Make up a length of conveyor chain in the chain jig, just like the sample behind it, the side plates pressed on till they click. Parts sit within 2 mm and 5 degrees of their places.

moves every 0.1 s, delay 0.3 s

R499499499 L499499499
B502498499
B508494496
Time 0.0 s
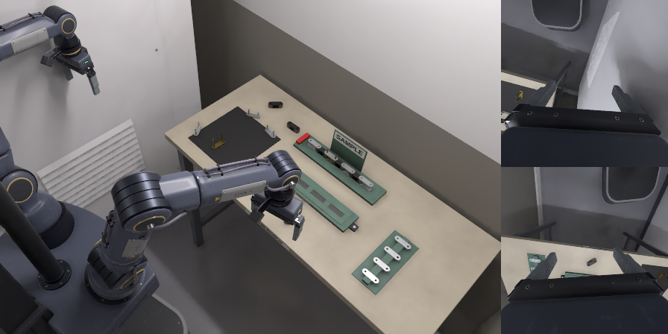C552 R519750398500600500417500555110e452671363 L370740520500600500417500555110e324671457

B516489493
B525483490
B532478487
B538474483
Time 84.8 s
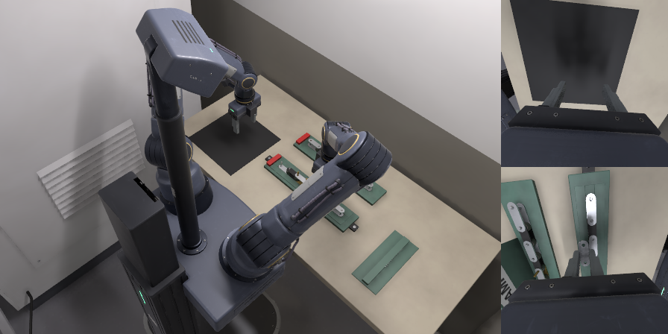C552 R559790467500600500427500432017e561684406 L499791526500600501573499568070e444679508

R462507529
R470514523
R483516512
R494513503
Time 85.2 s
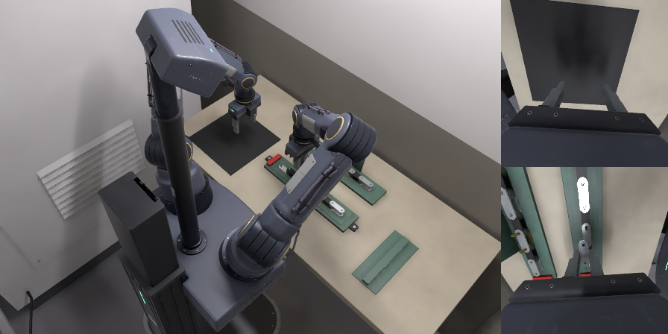C552 R540789483500600500427500432017e556687422 L499791526500600501573499568070e444679508

R500507499
R501502499
hold
hold
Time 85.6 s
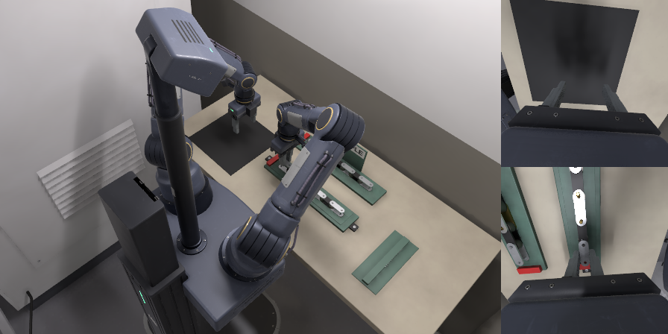C552 R533795488500600500427500432017e554690428 L499791526500600501573499568070e444679508

hold
hold
R500499498
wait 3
R500502498
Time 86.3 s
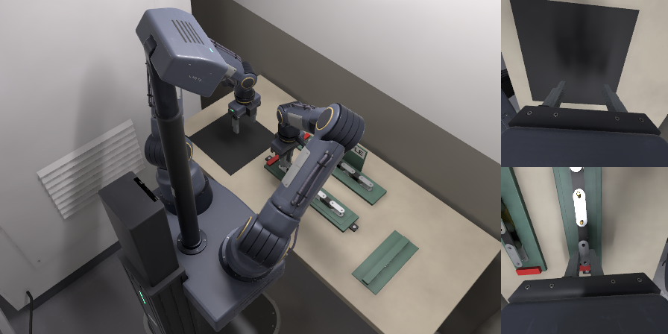C552 R534796488500600500427500432017e555690429 L499791526500600501573499568070e444679508

R501504498
R501506498
R500507499e504505503
Re504504502
hold
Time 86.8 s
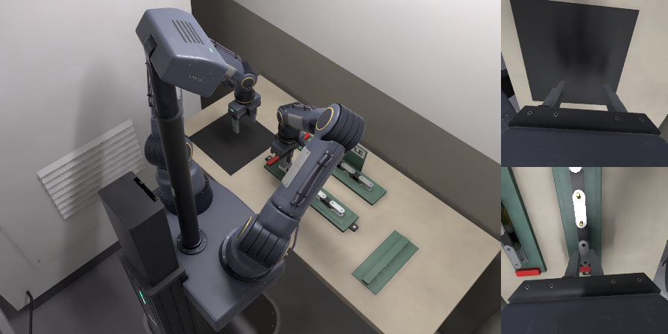C552 R534797487500600500427500432017e555690429 L499791526500600501573499568070e444679508

hold
hold
R500500499500500500510
R500500499500500500507
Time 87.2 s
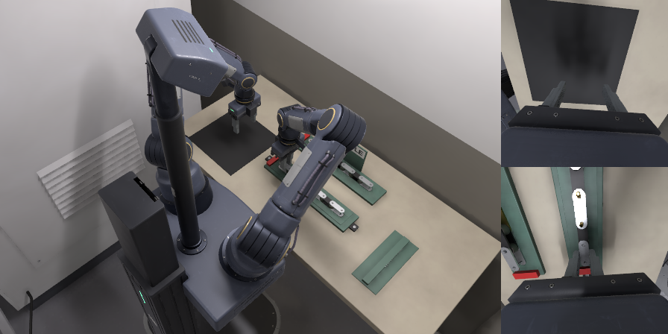C552 R534799487500600500427500432017e556692430 L499791526500600501573499568070e444679508

hold
hold
R500497498
R500494498
R500494498
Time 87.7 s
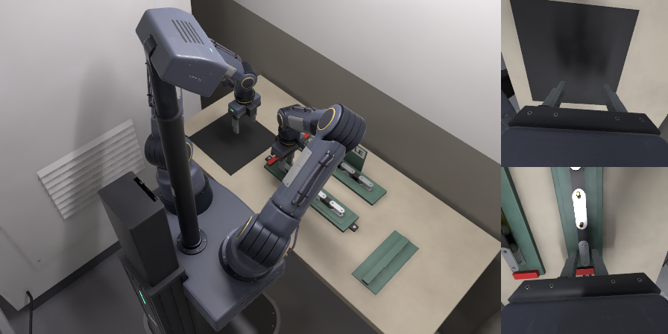C552 R534799487500600500427500432027e556692430 L499791526500600501573500568070e444679508

R500496499
R500498499
hold
R500499499501500500484
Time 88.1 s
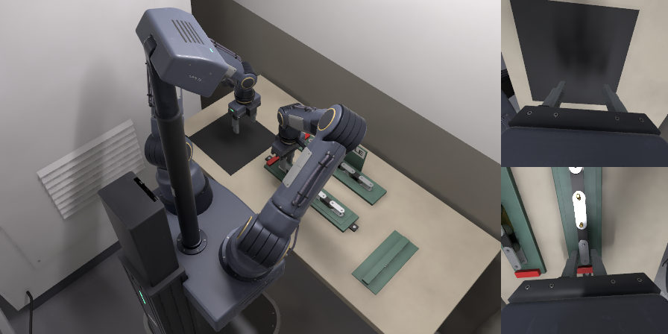C552 R534797487500600500427500432024e556691429 L499791526500600501573499568070e444679508

hold
hold
hold
hold
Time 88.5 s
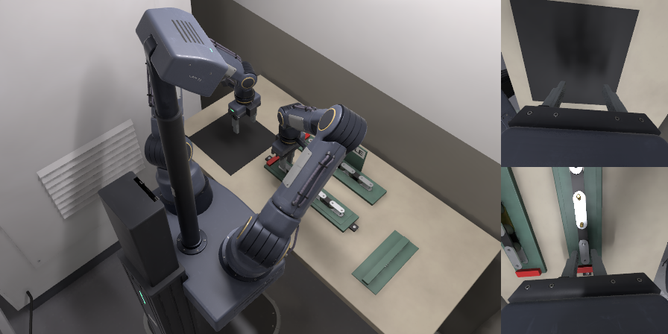C552 R534797487500600501427500432024e556690428 L499791526500600501573499568070e444679508

hold
R500500499
R500504499
R500508499
R499512499
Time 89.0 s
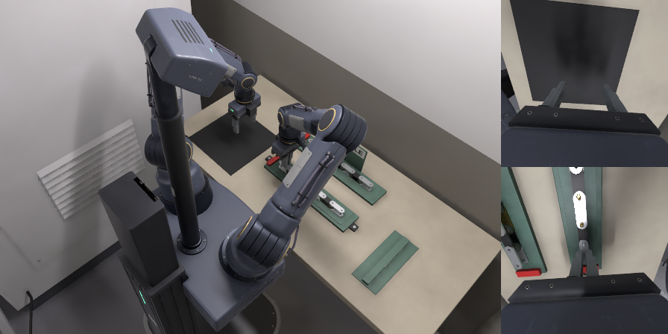C552 R534797487500600501427500432006e556690428 L499791526500600501573499568070e444679508

R499515499
R499516498
hold
hold
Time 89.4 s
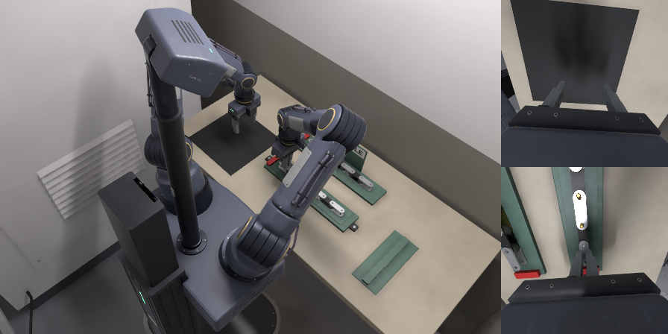C552 R534799487500600501427501432006e556691429 L498791526500600501573499568070e444679508

hold
R499500498
R500483498499500500540
R500463495500500500540
R499450489501500500540
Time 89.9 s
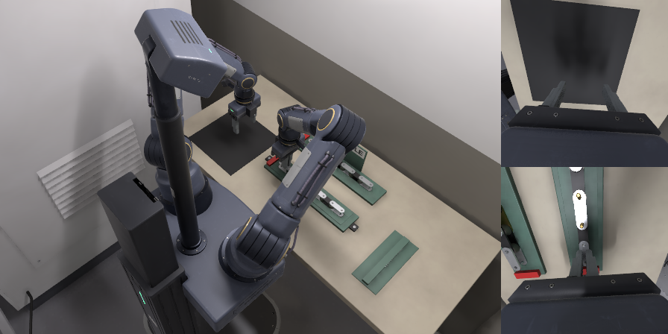C552 R534798487500600501427501432006e556691429 L499791526500600501573499568070e444679508

R501449480500500500540
R503453471500500500540
R504462463500500500540
R504471458499500500532
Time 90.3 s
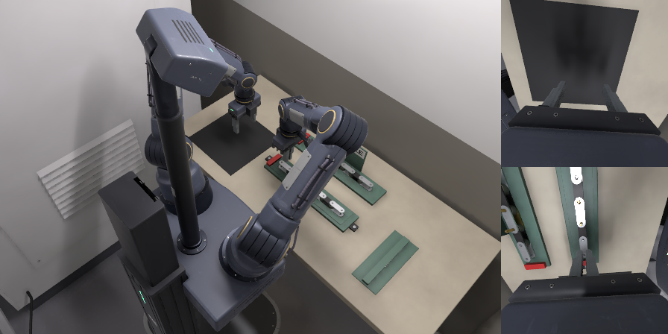C552 R534785485500600501427501432009e554685421 L498791526500600501573499568070e444679508

R504480461
R503488469
R501495482
hold
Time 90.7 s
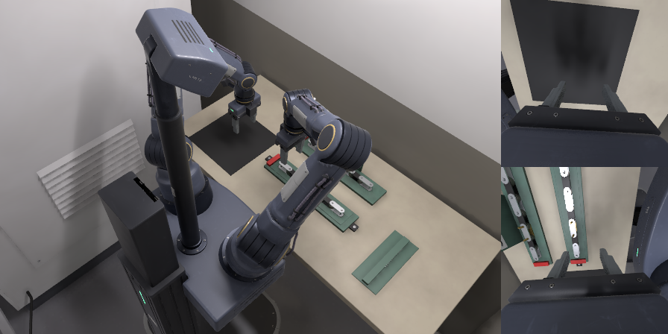C552 R536768470500600501427501432065e551676401 L499791526500600500573500568070e444679508

hold
hold
hold
hold
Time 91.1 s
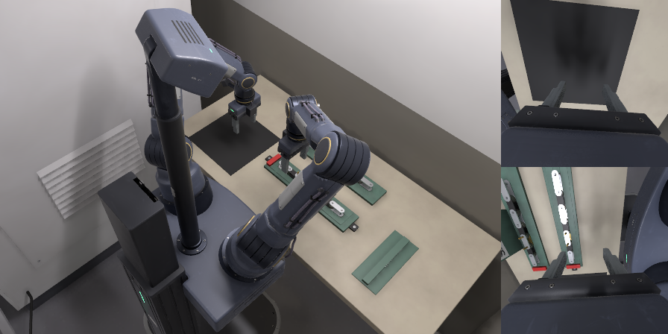C552 R537765462500600500427500432070e548673392 L499791526500600501573500568070e444679508

hold
hold
hold
hold
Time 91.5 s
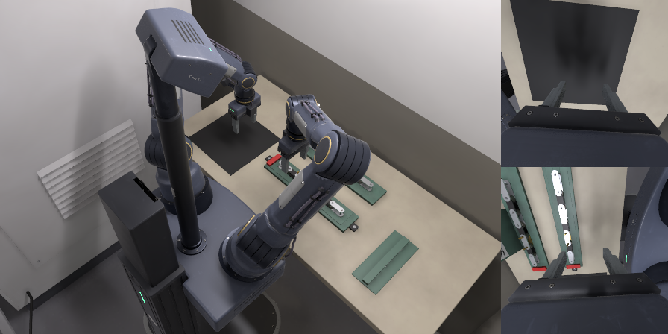C552 R537765462500600500427500432070e548673392 L499791526500600501573499568070e444679508

hold
hold
hold
hold
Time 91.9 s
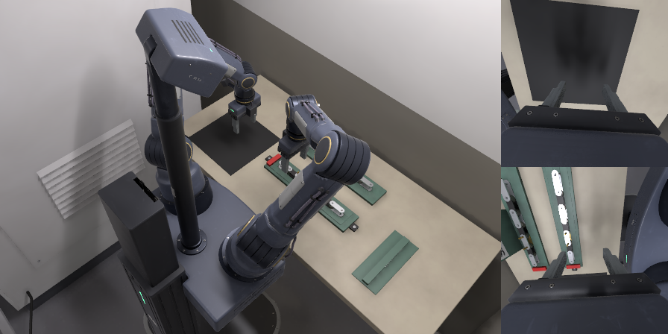C552 R537765462500600500427500432070e548673392 L499791526500600501573499568070e444679508

done
